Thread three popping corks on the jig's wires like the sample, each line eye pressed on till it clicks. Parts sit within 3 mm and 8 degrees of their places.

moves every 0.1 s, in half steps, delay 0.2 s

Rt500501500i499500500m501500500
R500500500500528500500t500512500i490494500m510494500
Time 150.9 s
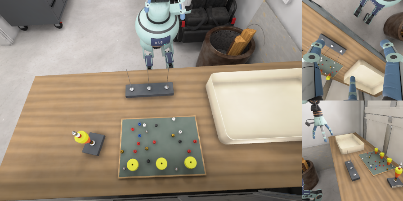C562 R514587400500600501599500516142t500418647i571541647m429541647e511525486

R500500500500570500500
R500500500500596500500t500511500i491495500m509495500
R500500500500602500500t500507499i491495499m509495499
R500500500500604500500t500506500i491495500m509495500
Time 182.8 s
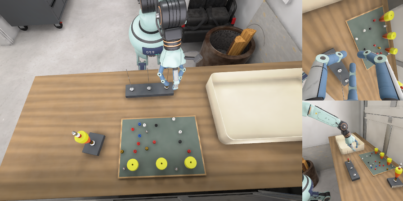C562 R519628335507592461422481441041t500470647i524513646m476514646e500532436

R521518399485500497500
R522518397485500497500
R521518399487500499500
R522520397487498499500
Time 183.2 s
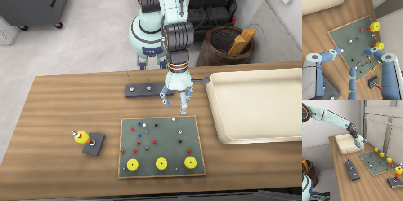C562 R523632312509588454422477442067t500458646i536521646m464521646e503541419

R522520397485498497500
R521520399483500498500
R519528402485500499500
R518536408487500499500
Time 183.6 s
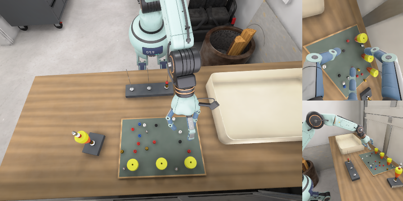C562 R529637287510583445422473444068t500458646i536521646m464521646e508559400

R513538430489500498500
R508536451491500498500
R503520477
hold
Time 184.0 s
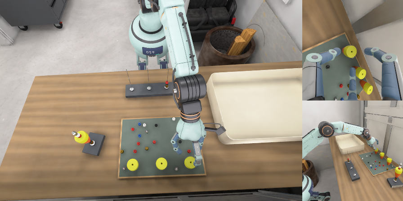C562 R532644269511579439422469446068t500458646i536521646m464521646e510575389

hold
R500500500
hold
hold
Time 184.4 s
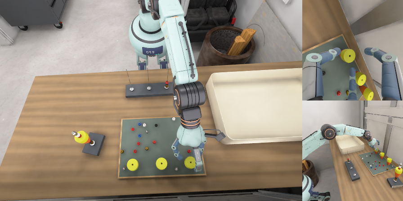C562 R532646267511578438421469447068t500458646i536521646m464521646e510576389

hold
R501518485t500506500i495497500m505497500
R503536475t500502500i498499500m502499500
R503534477t500502500i497498500m503498500
R501518485t500505500i496498500m504498500
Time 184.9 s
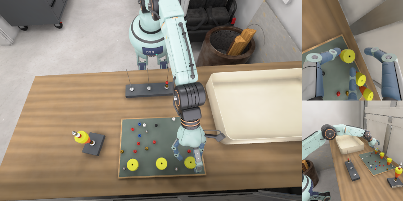C562 R532647266511578438421469447066t500459646i536520646m464521646e510578388

Rt500505500
Ri496498500m504498500
R502500500t500501500i499500500m501499500
R502500500t500502499i497498499m503498499
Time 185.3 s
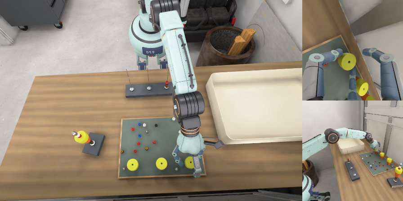C562 R533652263511578438421469447054t500465646i531518647m469518646e511585385

R500494500t500502500i498499500m502499500
R500484500i497498500m503499500
R500472500i498499500m502499500
R500462502t500502500i498499500
